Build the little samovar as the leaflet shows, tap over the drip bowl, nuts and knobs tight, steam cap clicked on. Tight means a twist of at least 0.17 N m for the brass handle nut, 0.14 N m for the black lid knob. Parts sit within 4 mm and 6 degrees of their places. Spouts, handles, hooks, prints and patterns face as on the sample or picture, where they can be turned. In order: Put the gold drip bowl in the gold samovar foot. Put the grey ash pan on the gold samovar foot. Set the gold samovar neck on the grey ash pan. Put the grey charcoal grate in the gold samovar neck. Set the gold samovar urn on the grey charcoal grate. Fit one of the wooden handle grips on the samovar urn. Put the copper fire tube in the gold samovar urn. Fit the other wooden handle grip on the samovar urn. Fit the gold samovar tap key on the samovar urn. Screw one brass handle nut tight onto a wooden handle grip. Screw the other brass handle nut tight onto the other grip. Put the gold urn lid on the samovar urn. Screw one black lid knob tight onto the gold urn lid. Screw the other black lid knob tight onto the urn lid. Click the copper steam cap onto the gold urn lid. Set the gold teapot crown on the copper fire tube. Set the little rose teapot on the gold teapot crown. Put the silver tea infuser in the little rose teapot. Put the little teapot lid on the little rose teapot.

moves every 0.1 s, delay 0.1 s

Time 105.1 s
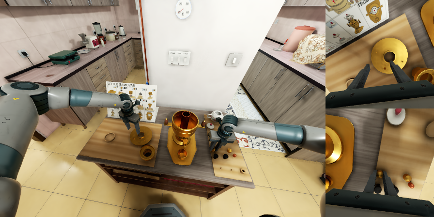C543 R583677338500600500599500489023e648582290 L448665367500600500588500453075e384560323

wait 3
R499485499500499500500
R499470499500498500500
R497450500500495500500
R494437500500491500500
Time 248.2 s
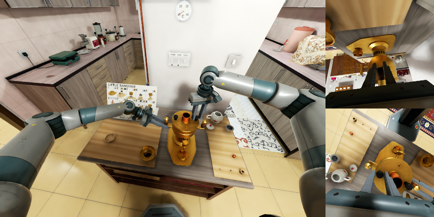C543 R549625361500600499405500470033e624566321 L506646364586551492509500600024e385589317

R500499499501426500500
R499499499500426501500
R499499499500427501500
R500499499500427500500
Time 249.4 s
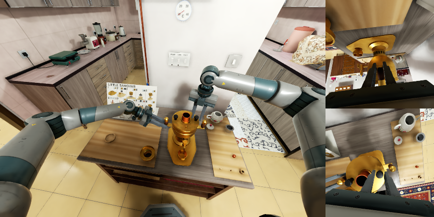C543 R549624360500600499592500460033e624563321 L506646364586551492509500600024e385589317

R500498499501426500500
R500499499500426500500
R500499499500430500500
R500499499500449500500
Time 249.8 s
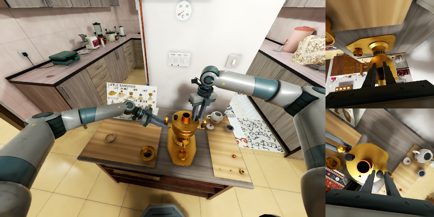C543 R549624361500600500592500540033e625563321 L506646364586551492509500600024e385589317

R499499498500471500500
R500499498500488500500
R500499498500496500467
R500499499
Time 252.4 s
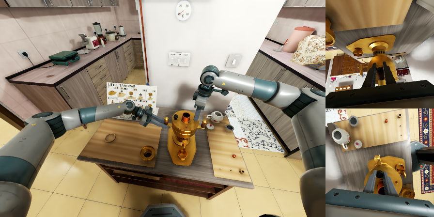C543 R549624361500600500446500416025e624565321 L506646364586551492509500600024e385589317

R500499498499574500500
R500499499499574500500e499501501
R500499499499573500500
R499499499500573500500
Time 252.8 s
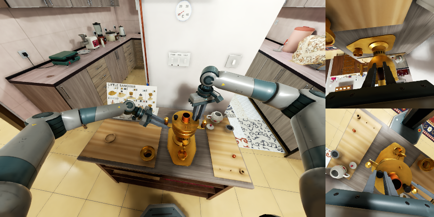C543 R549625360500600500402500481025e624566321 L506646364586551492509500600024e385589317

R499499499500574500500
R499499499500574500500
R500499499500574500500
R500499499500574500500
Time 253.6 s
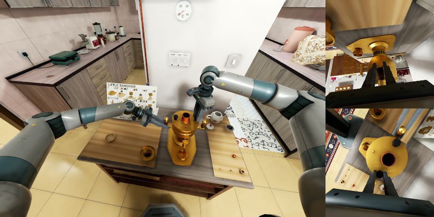C543 R549625361500600500485500599025e624567321 L506646364586551492509500600024e385589317

R499499499500512500508
hold
hold
R500499499500496500500
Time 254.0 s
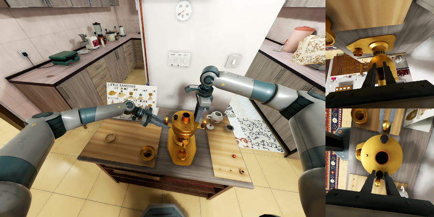C543 R549625360500600500511500599033e624567321 L506646364586551492509500600024e385589317

R500499499500477500500
R500499499500456500500
R500499498500439500500e498496502
R500499498500431500500
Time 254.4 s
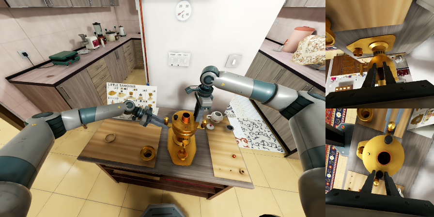C543 R549625361500600499492501600033e624567321 L506646364586551492509500600024e385589317

R500499498501428500500
R500499499501427501500
R500499499500426501500
R500499499500426500500
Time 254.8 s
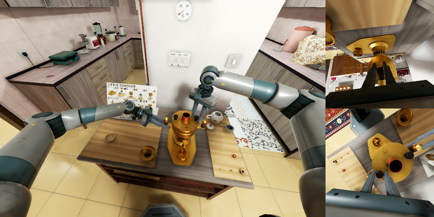C543 R549624360500600500425500566033e624566321 L506646364586551492509500600024e385589317

R500499499500426500500e499497501
R499499499501426500500
R499499499500427501500
R500499499500427501500
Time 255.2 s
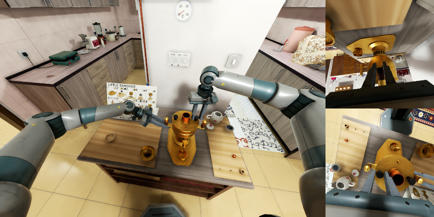C543 R549625360500600500400500490033e624566321 L506646364586551492509500600024e385589317

R500499499500427501500
R500499499501426500500e498496502
R500499499501426500500
R500499499501426500500
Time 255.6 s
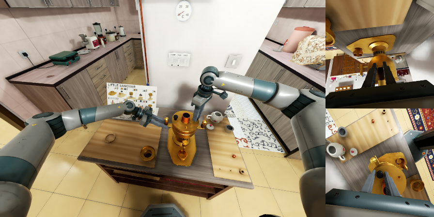C543 R549625360500600499438499421033e624565321 L506646364586551492509500600024e385589317

R500499498500427500500
R500499498500427500500
R500499499500427500500
R500499499500426500500
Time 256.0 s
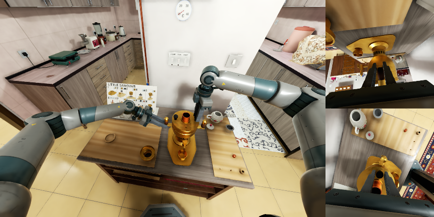C543 R549624360500600500514500401033e624564321 L506646364586551492509500600024e385589317

R500499499500426500500e499497501
R499499499500426500500
R499498499500426500500
R499499499500427500500
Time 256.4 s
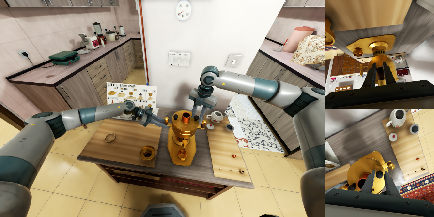C543 R549625360500600500582500442033e624563321 L506646364586551492509500600024e385589317

R500499499500427500500
R500499499500427500500
R500499499500426500500e499498501
R500499499500430501500
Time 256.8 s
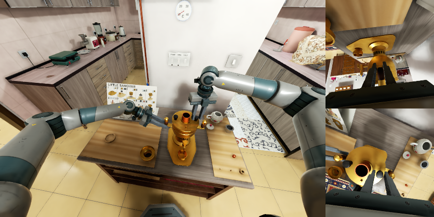C543 R549625360500600500598500519033e624563321 L506646364586551492509500600024e385589317

R500499499500449501500
R500499498500471500500
hold
R499499499501496500467
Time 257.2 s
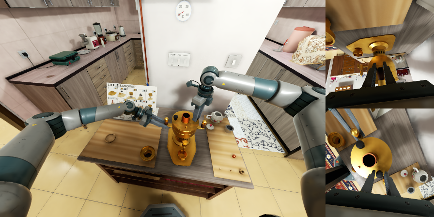C543 R549625361500600499569501573033e625563321 L506646364586551492509500600024e385589317

R499499499
hold
R500499499500500500500
hold
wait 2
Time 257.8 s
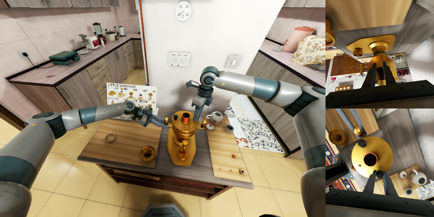C543 R549625360500600500566501575025e625563321 L506646364586551492509500600024e385589317

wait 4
R500499499500522500500
R500499499500545500500
R500499499500563500500e499500501
R500499499500570500500
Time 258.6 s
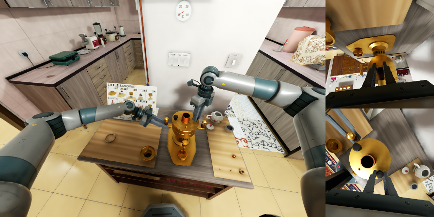C543 R549625360500600500584501555025e625563321 L506646364586551492509500600024e385589317

R500499499500573499500
R500499499500574499500
R500499499500574500500
R501499499500573500500
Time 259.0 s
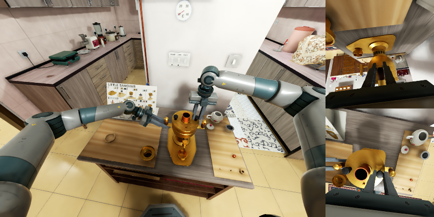C543 R549625360500600500598500478025e625563321 L506646364586551492509500600024e385589317

R501499499499573500500e497501502
R501499499499573500500
R500499498499574500500
R500499498499574499500
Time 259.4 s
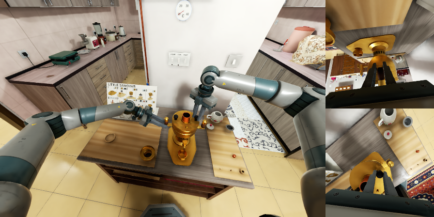C543 R549624361499600500552500415025e625563320 L506646364586551492509500600024e385589317

R500499498499574499500
R500499498499574499500
R500500498499574499500
R500500498499574500500e498502501
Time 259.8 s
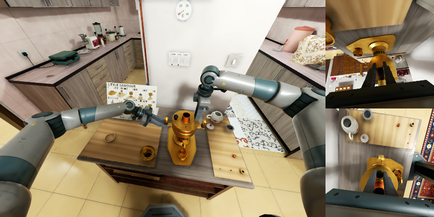C543 R549624360500600500474500404025e625564321 L506645364586551492509500600024e385589317

R500500499499573500500
R500499499499573500500
R500499498499573500500
R500499498500574500500
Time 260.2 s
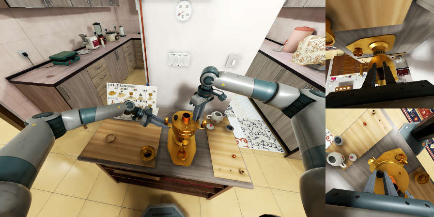C543 R550625361500600500412500452025e624565321 L506646364586551492509500600024e385589317

R500499498500574500500e500502500
R500499499500574500500
R500499499500574500500
R500499499500574500500
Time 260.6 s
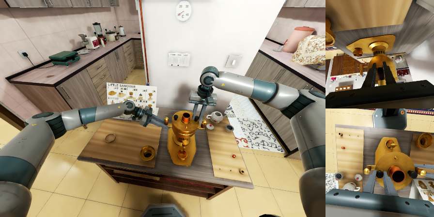C543 R550625360500600500405500531025e624566321 L506646364586551492509500600024e385589317

R500499499500573500500
R500499499500573500500e500502500
R500499499500573500500
R500499499500570500500
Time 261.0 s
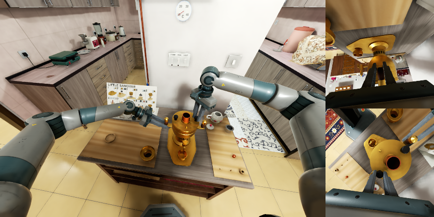C543 R550625360500600500456500590025e624567321 L506646364586551492509500600024e385589317

R500499499500552500500
R499499499500530500510
R499499499500512500509
hold
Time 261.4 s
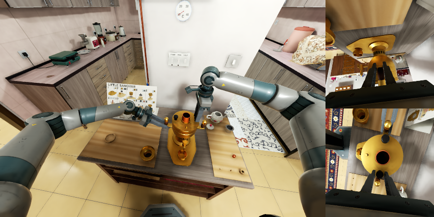C543 R550625360499600500509500600035e624568320 L506646364586551492509500600024e385589317

hold
R500499499500496500500
R500499499500478500500
R500499499500456500500
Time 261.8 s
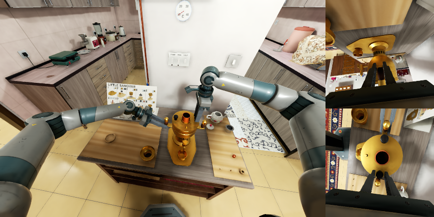C543 R549625360499600500508500600034e624568320 L506646364586551492509500600024e385589317

R500499499500439500500
R500499499501430500500
R500499499501428500500e498495502
R500499498501427500500
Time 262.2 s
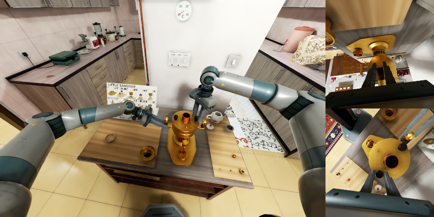C543 R550625360500600499447500585034e624567321 L506646364586551492509500600024e385589317

R500499498500427500500
R500499498500426500500
R499499499500426500500
R499499499500426501500
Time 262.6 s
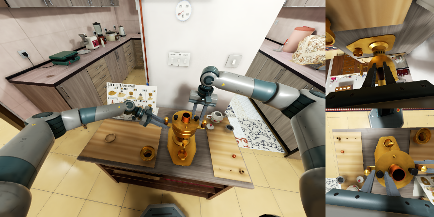C543 R550625360500600500402500521034e624566321 L506646364586551492509500600024e385589317

R499499499500426501500
R500499499500427501500e499496501
R500499499500427500500
R500499499501427500500
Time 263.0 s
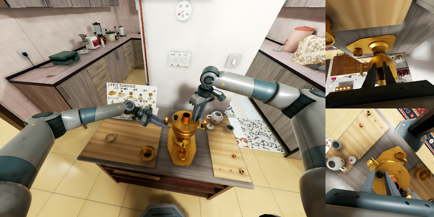C543 R550625360500600499418499443034e624565321 L506646364586551492509500600024e385589317

R500499499501426500500
R500499499500426501500
R500499499500426500500
R500499499500427500500
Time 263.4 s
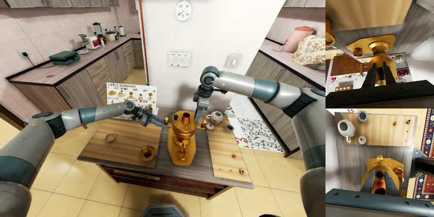C543 R550625360500600500484500401034e625564321 L506646364586551492509500600024e385589317

R499499499500426500500e498496502
R499499498500426500500
R500499498500426500500
R500499499500427500500
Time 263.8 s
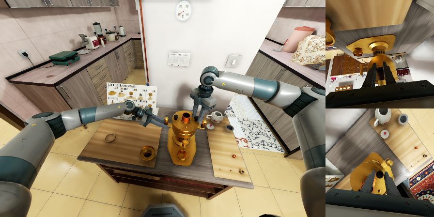C543 R549625360500600500561500421034e624564321 L506646364586551492509500600024e385589317

R500499499500427501500
R500499499500427501500
R500499499500426500500
R500499499501426500500e499497501
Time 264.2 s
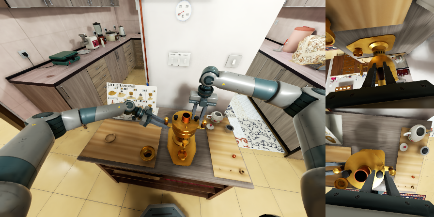C543 R550625360499600499599500489034e625563321 L506646364586551492509500600024e385589317

R499499499501426500500
R499498499500430500500
R500499499500449500500
R500499499500471500500
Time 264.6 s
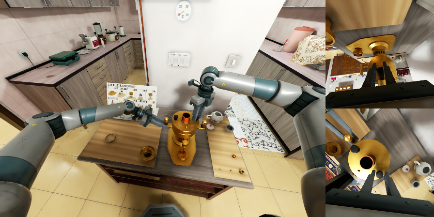C543 R549625360500600500577500563034e625563321 L506646364586551492509500600024e385589317

hold
R500499498500496500466
hold
R500499499500500500500
